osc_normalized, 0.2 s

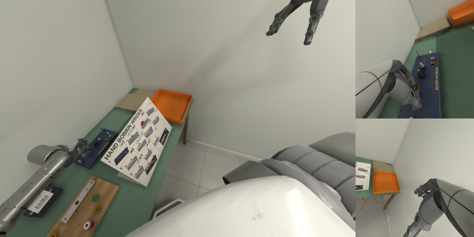R 384 -584 615, 0 0 -100, 100 0 0, 104, tips 9 -10 133, 25 112 135, 7 113 135, -11 113 131. L 662 316 51, -2 -11 -99, -98 18 0, 6, tips 17 -36 123, 18 -68 124, 7 -48 68, -11 -47 60. Base. Camera 124 -36 735, 59 -29 -76, -45 -90 0

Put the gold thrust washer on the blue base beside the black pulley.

[0.000, 0.000, 0.000, 0.000, 0.000, 0.000, -1.00, 0.000, 0.000, 0.000, 0.000, 0.000, 0.000, 0.000, 0.000, 0.000, 0.000, 0.000, 0.000, 0.002, 0.002, -0.038, 0.000, 0.000, 0.000, 1.00, 0.000, 0.000, 0.000, 0.000, 0.000, 0.000, 0.000, 0.000, 0.000, 0.000, 0.000, 0.000, 0.000, 0.000, 0.000]
